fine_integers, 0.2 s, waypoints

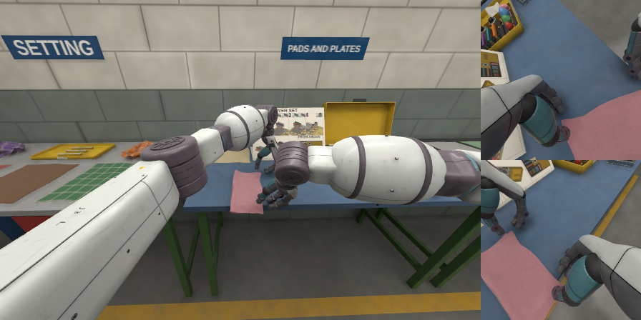R 708 -94 881, 23 55 -80, 35 -81 -46, 31, tips 22 32 153, 30 83 154, 6 83 155. L 924 -107 889, 1 45 -89, -6 89 45, 33, tips 22 -31 153, 30 -84 155, 6 -85 154. Base. Camera 258 0 1300, 88 0 -48, 0 -100 0
70844,-9449,88111,-25289,-3782,-4354,3063,2179,3232,15314,3014,8329,15436,554,8340,15459,92364,-10681,88909,-946,30320,7204,3270,2180,-3132,15319,2960,-8419,15465,583,-8467,15419,0,0,0

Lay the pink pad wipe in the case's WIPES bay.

70762,-10391,88695,-25507,-4474,-4326,3053,2175,3246,15314,3027,8385,15447,559,8385,15432,92253,-11034,89801,-1249,30433,6717,3264,2176,-3145,15319,2972,-8358,15440,579,-8474,15415,-11,0,1
